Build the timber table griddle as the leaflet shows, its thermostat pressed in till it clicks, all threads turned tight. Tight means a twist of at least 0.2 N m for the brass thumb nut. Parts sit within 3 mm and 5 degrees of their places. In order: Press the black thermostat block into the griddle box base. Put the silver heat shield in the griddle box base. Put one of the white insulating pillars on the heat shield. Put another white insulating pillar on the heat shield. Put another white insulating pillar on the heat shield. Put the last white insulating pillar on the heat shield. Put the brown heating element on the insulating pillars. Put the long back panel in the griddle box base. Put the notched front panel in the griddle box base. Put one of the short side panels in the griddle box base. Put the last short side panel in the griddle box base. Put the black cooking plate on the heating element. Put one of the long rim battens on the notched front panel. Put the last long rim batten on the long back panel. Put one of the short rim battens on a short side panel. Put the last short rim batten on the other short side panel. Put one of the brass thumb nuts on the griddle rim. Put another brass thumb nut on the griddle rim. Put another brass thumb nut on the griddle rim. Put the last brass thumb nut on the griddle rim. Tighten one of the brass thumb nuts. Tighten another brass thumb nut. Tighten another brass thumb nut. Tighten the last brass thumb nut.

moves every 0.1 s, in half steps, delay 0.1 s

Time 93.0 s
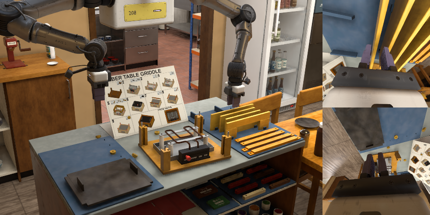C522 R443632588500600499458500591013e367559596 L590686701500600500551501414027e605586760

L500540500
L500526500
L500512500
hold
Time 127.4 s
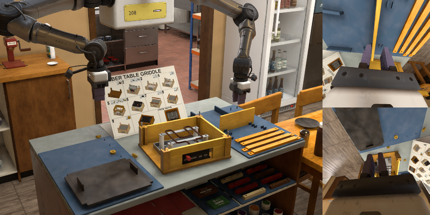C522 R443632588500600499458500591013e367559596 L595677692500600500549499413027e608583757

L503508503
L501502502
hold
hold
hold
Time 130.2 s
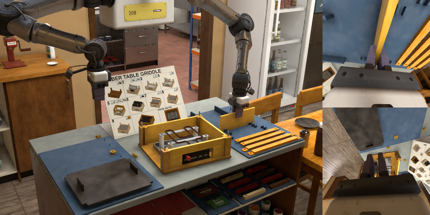C522 R443632588500600499458500591013e367559596 L594695692500600501552501414010e603595753

L500464500
L497458499
L494436494500498500500
L487414487500494500500
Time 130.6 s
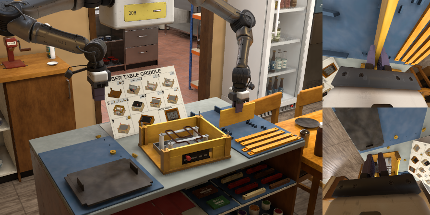C522 R443632588500600499458500591013e367559596 L594687692500600501552501414010e605591755

L474404477500488500500
L456410468500482500500
L437426455500476500500
L426440446501470502500
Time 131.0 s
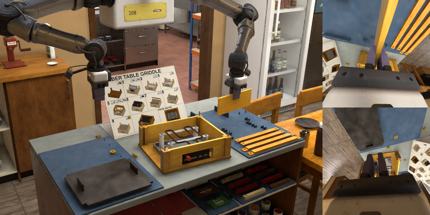C522 R443632588500600499458500591013e367559596 L587668687500600501560500420010e608584757

L417458438501466502500
L413474438500466500500
L410488435500464500500
L410496435500464500500
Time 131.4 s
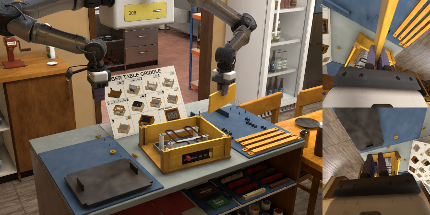C522 R443632588499600499458500591013e367559596 L567660672500600501580501440010e603599744

L409502433498464501500
L411506434498464501500
L411506434500464500500
L410506435500464500500
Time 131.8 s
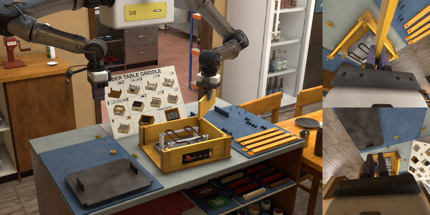C522 R443632588499600499458500591013e367559596 L551660660500600500592501461010e594612733

L410506435500464500500
L410508435500462500500
L410506435498464501500
L410506435498464501500e416532428
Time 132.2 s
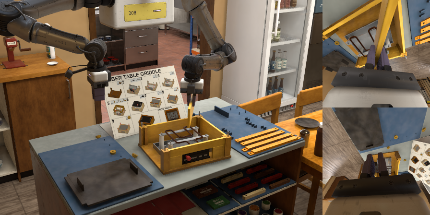C522 R443632588499600499458500591013e367559596 L532662646500600501599500487010e577625716

L410508435500464500500
L411508434500464500500
L410508435500464500500
L410510436498464501500
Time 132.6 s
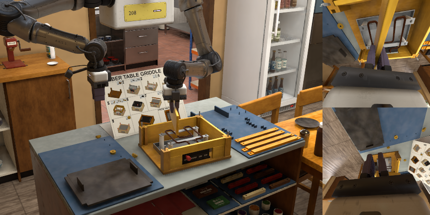C522 R443632588499600499458500591013e367559596 L512664632500600501599500514010e558631702

L415512437498466501500
L423516445498468501500
L445516459500476500500
L467516475500486500500
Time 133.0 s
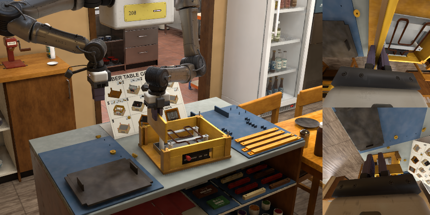C522 R443632588499600499458500591013e367559596 L495667620500600500593500538010e538631690

L486512488
L497504497498498501500
hold
hold
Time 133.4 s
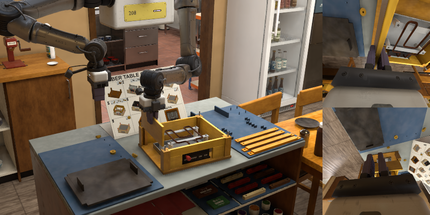C522 R443632588500600499458500591013e367559596 L492669617500600500591501542010e533630688

L500500500
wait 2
L501504497
L503510497501500497500
L503514497
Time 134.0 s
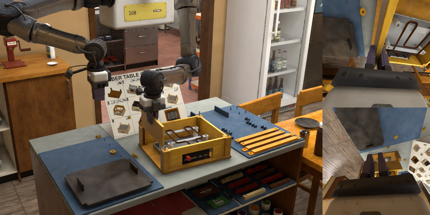C522 R443632588500600499458500591013e367559596 L492669617499600500591501542010e533630688

L499514498
L500514500
L500512500
L500508500
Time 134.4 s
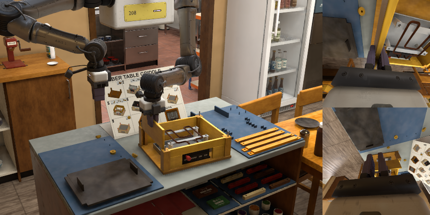C522 R443632588500600499458500591013e367559596 L492672617501600500591499542010e533630687

hold
hold
hold
L500512500
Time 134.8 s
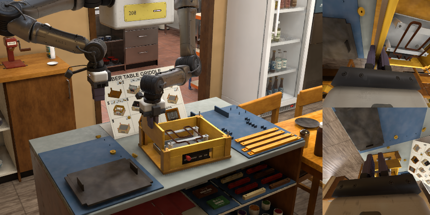C522 R443632588500600499458500591013e367559596 L492673617501600500591499542010e532630688

L500526500
L501538502
L501544502
L500548500
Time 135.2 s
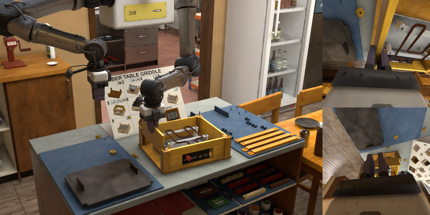C522 R443632588500600499458500591013e367559596 L492679617501600500591499542010e532631688

L499546498e499498496
L500546500
L502542499
L500532500
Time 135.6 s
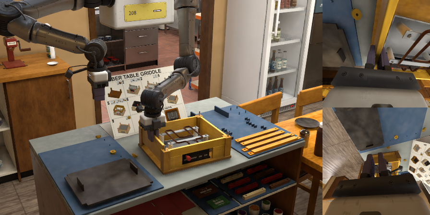C522 R443632588500600499458500591013e367559596 L492690617501600500591499542010e531630688

L500520500
hold
L500502500
hold
hold
L500500500
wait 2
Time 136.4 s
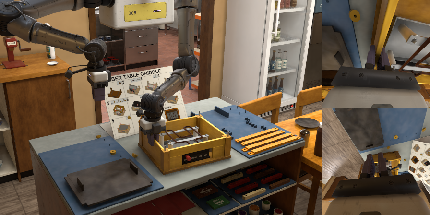C522 R443632588500600499458500591013e367559596 L492693617501600500591499542010e530630687

hold
L500500500500500500510
hold
hold
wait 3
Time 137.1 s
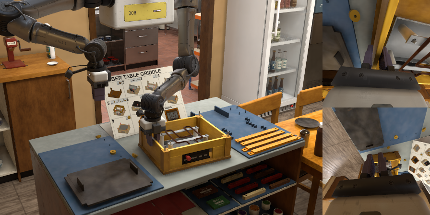C522 R443632588500600499458500591013e367559596 L492693617501600500591499542020e530630687

L500496500
L500486500
L500472500
L500452500
L500438500
